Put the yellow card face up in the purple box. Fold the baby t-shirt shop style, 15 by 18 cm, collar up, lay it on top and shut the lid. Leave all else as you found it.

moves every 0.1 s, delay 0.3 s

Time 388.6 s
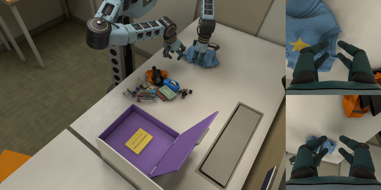C550 R544673462531591526412517544028t519478631i519522631m481522631r481478631e458610415 L581696477500600500455500411020t519518631i519482631m481482631r481518631e585621551

hold
L500499502
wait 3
L500500502
L500502501
L500504501
L499506501
L499507502
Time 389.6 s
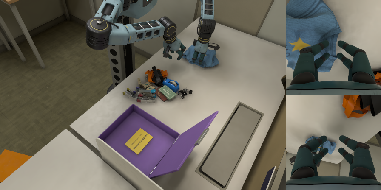C550 R544674462531591526412517544028t519478631i519522631m481522631r481478631e458610415 L581696477500600500455500411020t519518631i519482631m481482631r481518631e585621551

L499507502
L500507501
L500506501
L500506501
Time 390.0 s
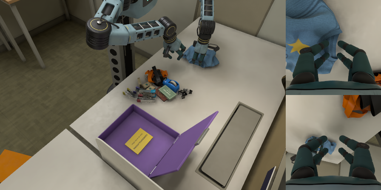C550 R544674462531591526412517544028t519478631i519522631m481522631r481478631e458610415 L581697477500600500455500411020t519518631i519482631m481482631r481518631e585622551

L500506502
L500499501
L500499501
hold
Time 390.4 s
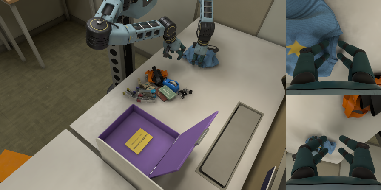C550 R544673462531591526412517544028t519478631i519522631m481522631r481478631e458610415 L581700477500600500455500411020t519518631i519482631m481482631r481518631e584624550

hold
hold
Li500499500
hold
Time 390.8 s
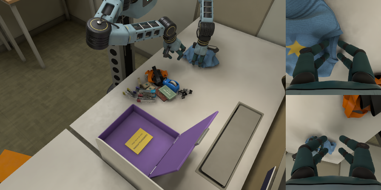C550 R544674462531591526412517544028t519478631i519522631m481522631r481478631e458610415 L581700477500600501455501411019t519518631i519482631m481482631r481518631e584624550

hold
L499501501
hold
Lt500498500m500501500r500499500
L500501501t500497499i500504499m500504499r500495499
L500502501t500491497i500512496m500513496r500487496
Lt500497499i500503499m500504499r500497499
Lt500493498i500510497m500511496r500490496
Lt500489495i500516493m500516492r500484492
Lt500487494i500519491m500518491r500481490
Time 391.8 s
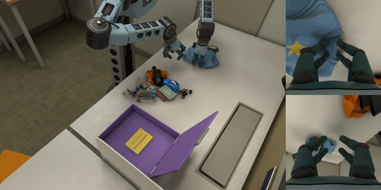C550 R544673462531591526412517544028t519478631i519522631m481522631r481478631e458610415 L581700477500600501455501411012t519514630i519486630m481486630r481513630e584624550

L499501501t500492497i500512495m500513494r500487494
L499501502t500496499i500507498m500508497r500492497
L499502502t500498500i500503499m500505499r500495499
Lt500499500i500501500m500502500r500498500
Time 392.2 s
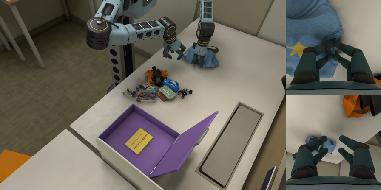C550 R544674462531591526412517544028t519478631i519522631m481522631r481478631e458610415 L581700477500600500455500411000t519508628i519493627m481492628r481507628e584624550

L500502501t500500501i500499501m500501501r500499501
Lt500501501i500498501m500499501r500500501
Lt500497499i500503499m500504499r500495498
hold
Lt500492497i500509496m500511495r500488494
Lt500487494i500517491m500519490r500481489
Li500518491r500480489
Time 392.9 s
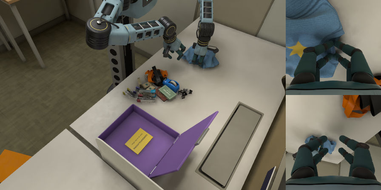C550 R544673462531591526412517544028t519478631i519522631m481522631r481478631e458610415 L581700477500600500455500411000t519508629i519493628m481493629r481507629e584624550

L499501501t500487494m500519490
Li500517491m500519490r500480489
hold
L500502501
Lm500520489r500479488
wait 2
L500488502499500500500
L500475504
L503461509496500501500t500488494i500517490r500480489
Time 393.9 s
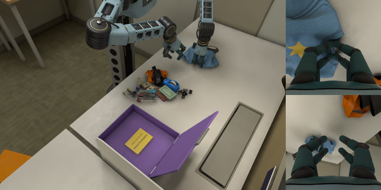C550 R544673462531591526412517544028t519478631i519522631m481522631r481478631e458610415 L581700477500600500455500411000t519506629i519495628m481494628r481507629e584624550

L505454515494500503500m500518490
L510450523493500504500
L511456524494500504500t500500502i500498503m500499503r500500502
L508472518
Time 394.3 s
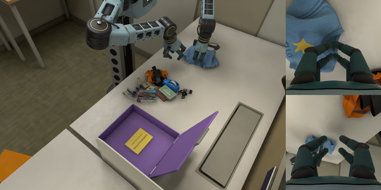C550 R544674462531591526412517544028t519478631i519522631m481522631r481478631e458610415 L582694478500600499455499411000t519505629i519495628m481495628r481505629e586621553

Lt500499502i500500503m500501502r500499502
Lt500498500i500503500m500503500r500497500
Lt500494497i500508496m500508496r500491496
Lt500489494i500516492m500516492r500483491
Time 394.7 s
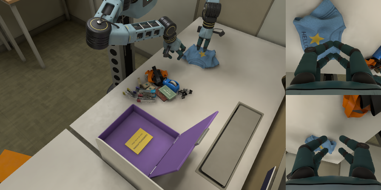C550 R544673462531591526412517544028t519478631i519522631m481522631r481478631e458610415 L585679484496600491455490411000t519507631i519493630m481493631r481507631e593615565

Lt500494498i500507497m500508497r500492496
L498505499501500499500t500498499i500504498m500504498r500495498
L497512495502500499500t500506500i500495499m500495499r500504499
L495518492504500498500t500513500i500488500m500488500r500512500
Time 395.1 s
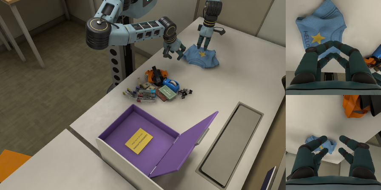C550 R544674462531591526412517545028t519478631i519522631m481522631r481478631e458610415 L585679485496600492455490411000t519505631i519494631m481494631r481506631e593614565

L495521491504500498500t500513500i500488500m500487500r500513500
L494521491505500497500i500491501
L494521491504500497500m500495500
L496520493503500498500t500501500m500499500r500502500
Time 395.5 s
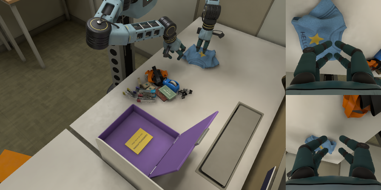C550 R544673462531591526412517544028t519478631i519522631m481522631r481478631e458610415 L584683483497600495455494411011t519514631i519487630m481487631r481512631e592616562

L497518497
L499516500
L499515501500500499500
L499511501
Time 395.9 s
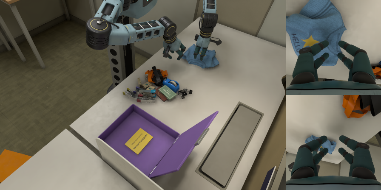C550 R544673462531591526412517544028t519478631i519522631m481522631r481478631e458610415 L583690480499600500455499411022t519519631i519481631m481481631r481519631e588619555

L499506501
hold
hold
hold
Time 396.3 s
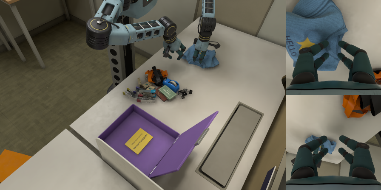C550 R544673462531591526412517544028t519478631i519522631m481522631r481478631e458610415 L582695479500600500455500411023t519519631i519481631m481481631r481519631e587621554

L500500501
L500502501
L500505501
L500506501
L500507501
L499507502
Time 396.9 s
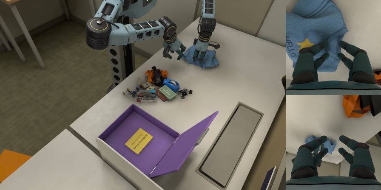C550 R544673462531591526412517544028t519478631i519522631m481522631r481478631e458610415 L582696479500600500455500411023t519519631i519481631m481481631r481519631e587621554

L499507502
L499506502
L500506501
L500506501
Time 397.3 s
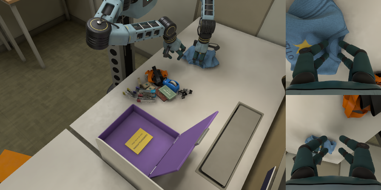C550 R544674462531591526412517544028t519478631i519522631m481522631r481478631e458610415 L583698479500600500455500411023t519519631i519481631m481481631r481519631e586623553

L500499501
L499499501
Lm500499501
hold
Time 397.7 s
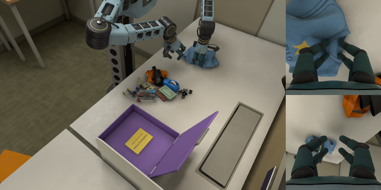C550 R544673462531591526412518544028t519478631i519522631m481522631r481478631e458610415 L583700480500600500455500411022t519519631i519481631m481481630r481519631e586623553

Lm500499501
hold
hold
hold
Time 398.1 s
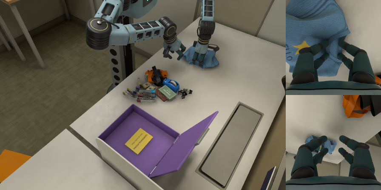C550 R544674462531591526412517544028t519478631i519522631m481522631r481478631e458610415 L583699480500600500455500411022t519519631i519481631m481481631r481519631e586623553

L500501501
L500502501
Lt500498500i500501500m500501500r500498500
Lt500495498i500508497m500508497r500491497
Lt500487495i500520492m500520492r500479492
Lt500481491i500529485m500530485r500471485
L499501500t500486494i500522489m500523489r500478489
L499501501t500493498i500511495m500514494r500487494
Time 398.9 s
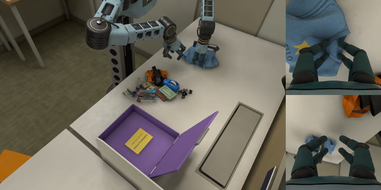C550 R544673462531591526412517544028t519478631i519522631m481522631r481478631e458610415 L583700480500600500455500411019t519517630i519483630m481483630r481517631e586623553

Lt500497500i500505498m500508497r500493497
Lt500499501i500502500m500504499r500496499
L499501501t500501501i500500501m500502500r500499500
L499502501t500501501i500498502m500500501r500500501
Lt500502501i500497502m500499501r500501501
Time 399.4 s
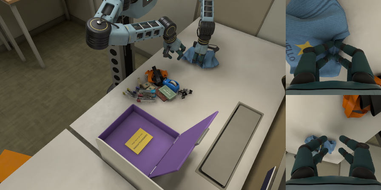C550 R544673462531591526412517544028t519478631i519522631m481522631r481478631e458610415 L583700479500600500455500411001t519510629i519493627m481492628r481508628e586624553

Lm500498501r500502501
Lt500501501i500497502
Lt500501501i500496502m500497502r500503502
Li500494503m500495503r500504503
Lt500498499i500500501m500501500r500499500
Lt500493497i500508497m500508497r500490496
Lt500487494i500518491m500518491r500481490
Lt500483491i500524485m500524485r500474484
Lm500524485
hold
